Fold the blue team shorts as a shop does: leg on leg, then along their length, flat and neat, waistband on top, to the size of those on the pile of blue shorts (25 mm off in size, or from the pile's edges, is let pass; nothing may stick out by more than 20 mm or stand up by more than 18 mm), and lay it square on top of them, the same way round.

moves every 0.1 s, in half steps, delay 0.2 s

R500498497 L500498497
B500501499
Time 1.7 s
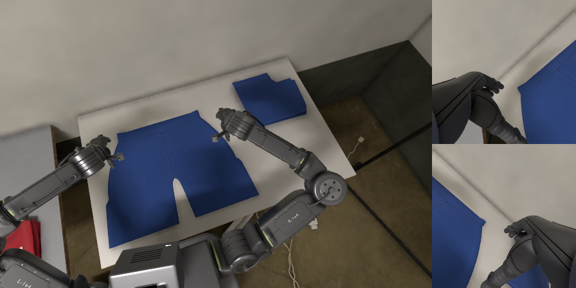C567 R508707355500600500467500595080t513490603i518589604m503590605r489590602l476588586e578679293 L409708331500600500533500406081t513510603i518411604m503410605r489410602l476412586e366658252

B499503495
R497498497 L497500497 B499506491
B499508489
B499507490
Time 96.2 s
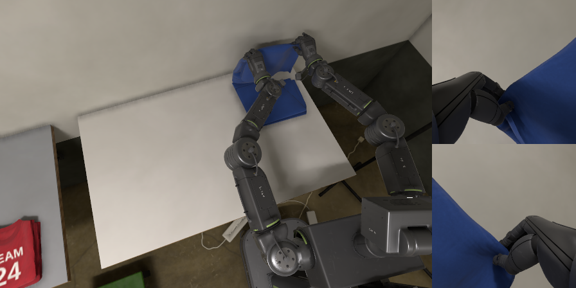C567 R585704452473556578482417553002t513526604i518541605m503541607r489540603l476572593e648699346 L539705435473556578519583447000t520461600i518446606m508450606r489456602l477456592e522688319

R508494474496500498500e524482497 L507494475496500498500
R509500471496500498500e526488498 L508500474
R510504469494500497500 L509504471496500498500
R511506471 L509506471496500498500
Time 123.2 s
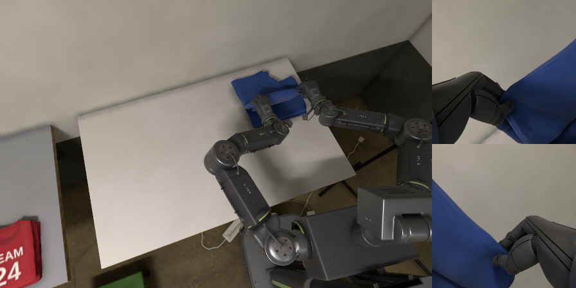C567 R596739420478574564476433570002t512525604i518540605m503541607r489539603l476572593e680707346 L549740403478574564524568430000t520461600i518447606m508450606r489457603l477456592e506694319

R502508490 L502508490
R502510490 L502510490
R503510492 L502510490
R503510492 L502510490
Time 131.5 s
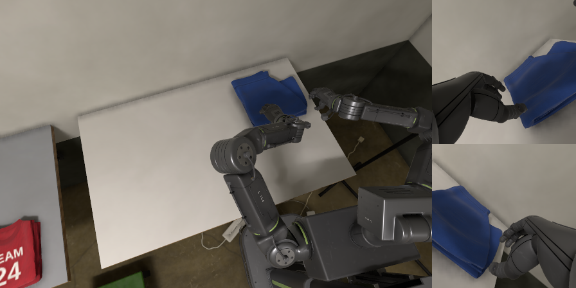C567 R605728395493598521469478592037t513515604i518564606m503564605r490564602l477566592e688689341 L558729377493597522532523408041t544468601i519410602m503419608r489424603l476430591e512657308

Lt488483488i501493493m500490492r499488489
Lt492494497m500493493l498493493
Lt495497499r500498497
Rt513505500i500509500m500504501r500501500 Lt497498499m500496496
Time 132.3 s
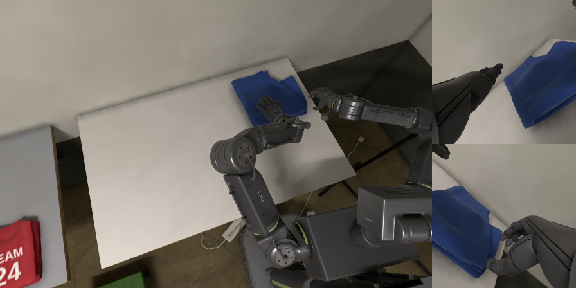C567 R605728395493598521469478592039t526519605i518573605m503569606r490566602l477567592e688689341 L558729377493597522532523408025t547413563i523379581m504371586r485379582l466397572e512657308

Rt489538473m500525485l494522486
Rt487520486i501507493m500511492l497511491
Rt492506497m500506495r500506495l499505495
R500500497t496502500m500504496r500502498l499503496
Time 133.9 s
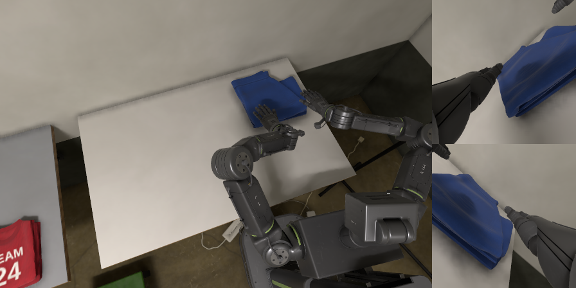C567 R605745395493598521469478592025t548587562i523620581m503629586r485621582l466603571e688705341 L558746377493597522532523408025t547413563i523379581m504371585r485378582l466397572e512674308

R499500499t501499500
hold
hold
R497500500 L499500499
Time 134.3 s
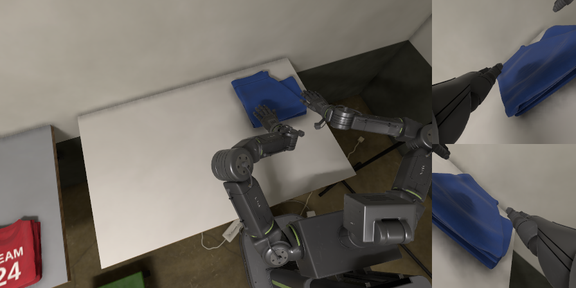C567 R605745395493598521469478592024t545588562i523620581m503629586r485621582l466603571e688705341 L558746377493597522532523408025t547413563i523379581m504371585r485378582l466397572e513674307

R497500503500498500500 L497500503
R491502508500496500500 L494502511500502500500
R487504515500496500500 L491504519499504501500e487522509
R479508524500494500500 L486506529499506501500e477534513
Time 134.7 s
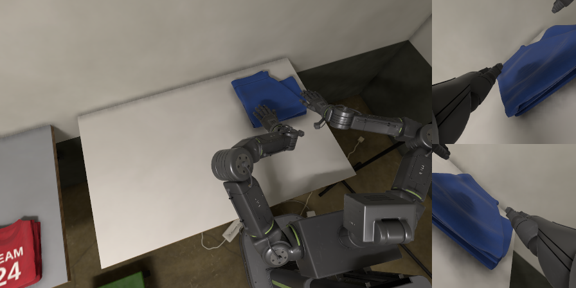C567 R605746395493598521468478592025t546587562i523620581m503629586r485621582l466603571e688705341 L558746378493597522532523408025t547413563i523379581m504371585r485378582l466397572e513674307

R474510531500492500500 L481508536500508500500e477538513
R467512538500490500500 L478510544500510500500e481532512
R462514545500488500500 L473512551499512499500e487530512
R459516550500486500500 L473514557499514499500e484542515
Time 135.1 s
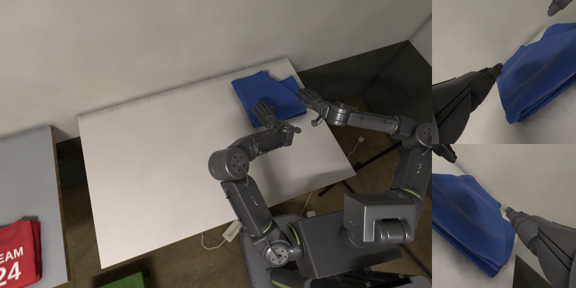C567 R601747399492598520465478591025t547587562i523620581m503629586r485621582l466603571e685706343 L556748383493597521529522407025t547413563i523379581m504371585r485378582l466397572e510679309

R458518552500486500500 L471518561499514499500e482548516
R456520553500486500500 L471518561500512500500e488548519
R456520553500488500500 L471518561500512500500e499538520
R458522555501488501500 L473520560500512500500
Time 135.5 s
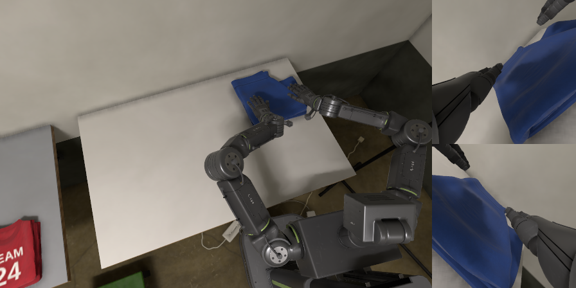C567 R593751409491598518456480588025t547587562i523620581m503629586r485621582l466603571e674708348 L550751394495598520520521404025t547413563i523379581m504371585r485378582l466397572e506687312

R458522555501490501500 L473522560500512500500
R458524555501490501500 L473524560500510500500
R458524555500490500500 L474524561500510500500
R459526553501492499500 L474524561501508499500
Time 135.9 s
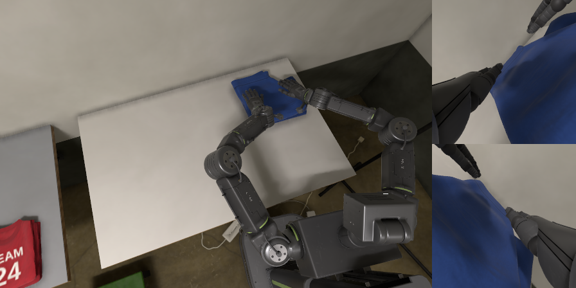C567 R586754418490598517451480585025t547587562i523620581m503629586r485621582l466603571e666711350 L546754404497598519514520403025t547413563i523379581m504371585r485378582l466397572e507692315

R458526552501492499500 L476524560501508499500
R462524548501492499500 L478524553501508499500e528540528
R467520544500494500500 L481522547500506500500
R473516535501496501500 L485516537501506501500
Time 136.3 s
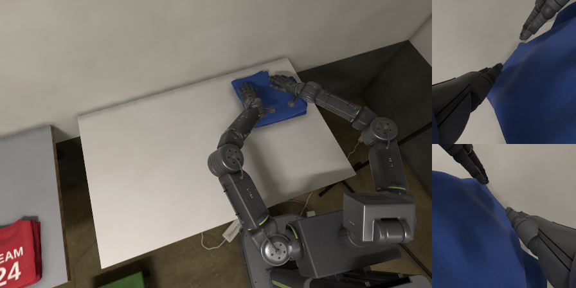C567 R579759428489598516446481582025t547587562i523620581m503629586r485621582l466603571e653716352 L541759415498598519508519402025t547413563i523379581m504371585r485378582l466397572e510699319

R479512527501496501500 L489514529
R486510518 L492508521
R491506508 L495506512500502500500
R496504501
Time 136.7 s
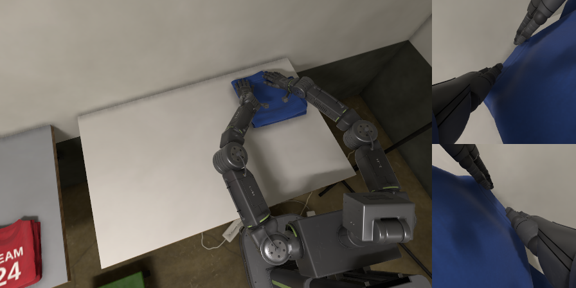C567 R573763436489598515443481580025t547587562i523620581m503629586r485621582l466603571e635721351 L537763424499598519504519402025t547413563i523379581m504371585r485378582l466397572e514706323

L500500500
hold
hold
hold
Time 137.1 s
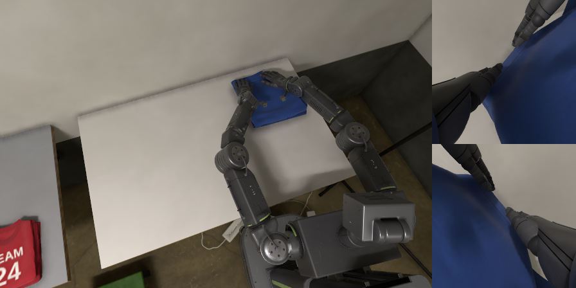C567 R572764437489598515442481579025t547587562i523620581m503629586r485621582l466603571e632722351 L537764425499598518504518402025t547413563i523379581m504371585r485378582l466397572e515707324

hold
hold
R505496493 L503496497
hold
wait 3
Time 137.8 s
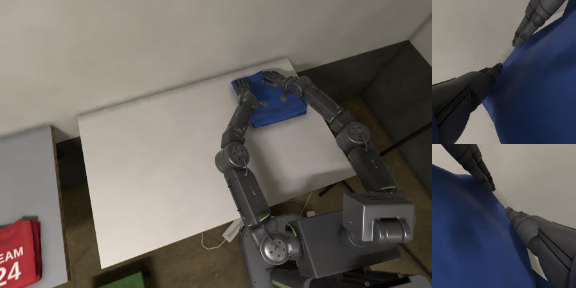C567 R572764437489598516442481579025t547587562i523620581m503629586r485621582l466603571e633722351 L537764425499598519504519402025t547413563i523379581m504371585r485378582l466397572e515707324

R502500496 L502500496
R502504496 L502504496
R502508496 L500508497
R503510494 L500510497
R503510494 L500510497
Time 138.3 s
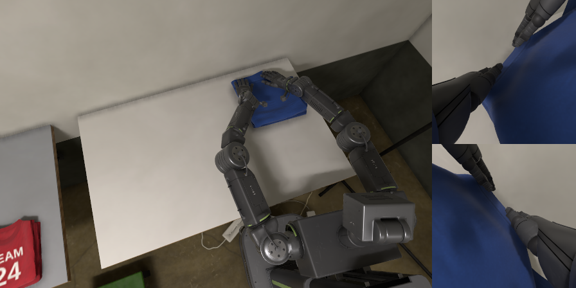C567 R572764437489598515442481579025t547587562i523620581m503629586r485621582l466603571e633722351 L537764425499598519504519402025t547413563i523379581m504371585r485378582l466397572e515707324

R503512494 L502512496
R502510493 L502510496
R500508494 L502508496
R502506496 L500506497
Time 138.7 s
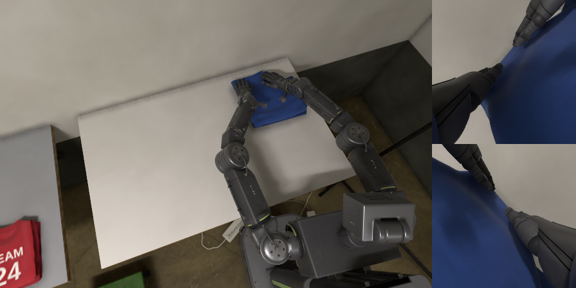C567 R572766437488598516442481579025t547587562i523620581m503629586r485621582l466603571e633723351 L537766425499598519504519402025t547413563i523379581m504371585r485378582l466397572e515708324

R502506496 L500506497
R503506494 L500504497
Rm501500500 L503502497
hold
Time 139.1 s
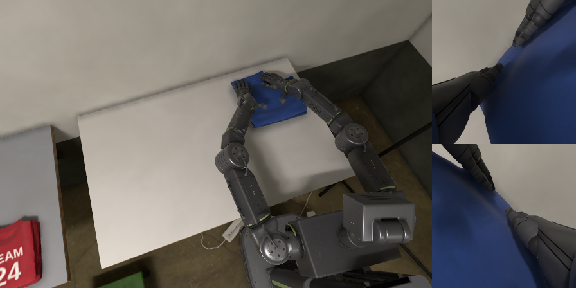C567 R572768437489598516442481579025t547587562i523620581m503629586r485621582l466603571e632724350 L537768425499598519504519402025t547413563i523379581m504371585r485378582l466397572e515709324

hold
Rm500499501
Lm500501501
Rm500498501 L502500496
L500502497
R502500493 L502504496
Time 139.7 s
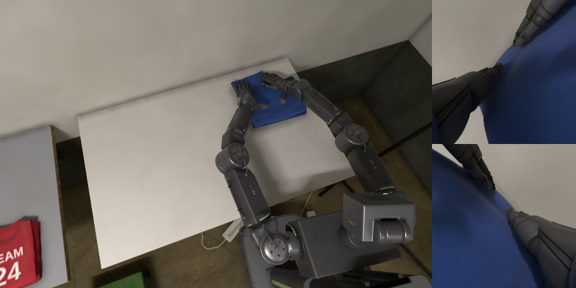C567 R572768437488598516443480579025t547587562i523621581m504630585r485622582l466603571e633725350 L537768425499598519504519402026t547413563i523379581m504371585r485378582l466397572e516710324

R502500490m500498502 L502502493
R503500489m500498503 L503502489500500500500
R505500485 L504500486m500502502
R507500483 L505500485i500501501m500502503
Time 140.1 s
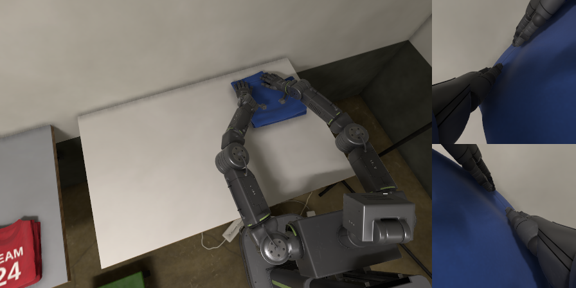C567 R572768437488598516443480579025t547587562i523621581m504629584r485622582l466603571e633725351 L537768425499598519504519402026t547413563i523379581m503370584r485378581l466397572e515710324

R508498482 L507500483
R508498482m501497503 L507500483m500503503
R507500483r501500501e514492504 L505500485
R505500485m501498503 L505500485m501503503r500501501
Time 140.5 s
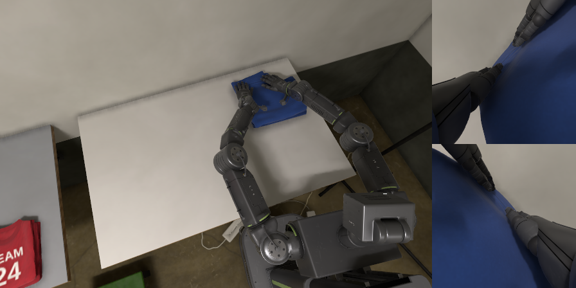C567 R573768435488598516443480579025t547587562i523621581m503629585r485622582l466603571e638724352 L538768423499598519504519402026t547413563i523379581m503370584r485378581l466397572e514708324

R504500486 L504500486e493506498
R504500486 L503500489i500501501e493514498
Lm501503504
R503498494m500497504r500499500
